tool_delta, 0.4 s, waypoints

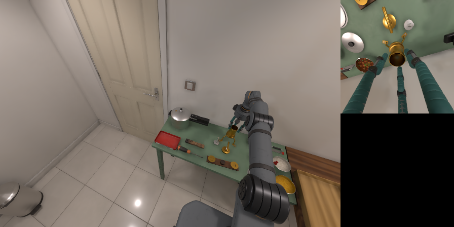R 480 754 603, 3 100 7, -100 3 0, 59. Base. Camera 922, 0 71 70, 100 0 0

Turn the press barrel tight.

R500500500500500406500 B500500500
